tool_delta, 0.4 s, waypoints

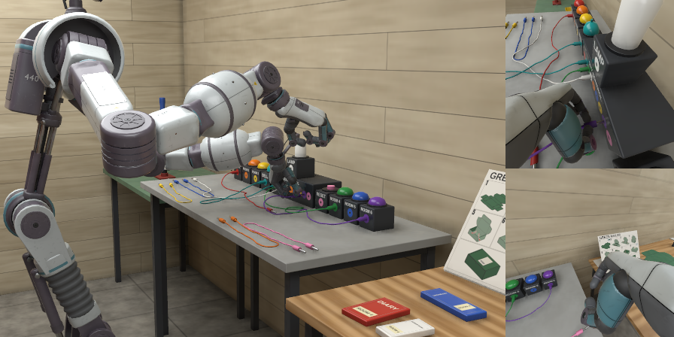R 159 250 1752, 11 88 46, 97 0 -23, 10, tips 24 37 133, 26 80 135, 9 54 92. L 157 518 2306, 57 81 -12, 45 -43 -78, 0, tips 23 -44 133, 27 -71 135, 9 -56 80. Base. Camera 553, 0 17 98, 100 1 0

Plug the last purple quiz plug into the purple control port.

R501500500501500499501t500500500i499500500m500500500 L507500503500500500500t501502501i500499500m500500499 B500500500
